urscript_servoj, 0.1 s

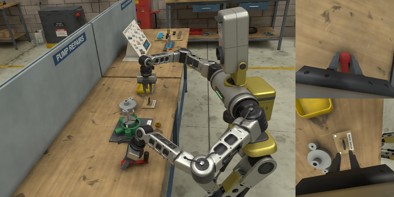R joints 95 70 -85 100 -86 99 138, 425 -364 947, 0 0 -100, -96 30 0, 26. L joints 70 31 -70 88 -131 76 44, 598 135 866, 52 -5 -85, -15 -99 -3, 31. Torso joints 342. Base. Camera 517 1006 1725, -5 -86 -51, -99 11 -8
servoj([1.6546, 1.2161, -1.4764, 1.7535, -1.5072, 1.7324, 2.4149]) # right
rq_move(196) # right
servoj([1.2158, 0.5485, -1.2235, 1.5366, -2.2831, 1.3267, 0.7712]) # left
rq_move(184) # left
set_torso([0.342])
set_base([0.000, 0.000, 0.0000])

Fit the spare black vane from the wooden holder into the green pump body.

servoj([1.6381, 1.2200, -1.4823, 1.7583, -1.5163, 1.7124, 2.4141]) # right
rq_move(207) # right
servoj([1.2163, 0.5478, -1.2233, 1.5354, -2.2820, 1.3276, 0.7705]) # left
rq_move(207) # left
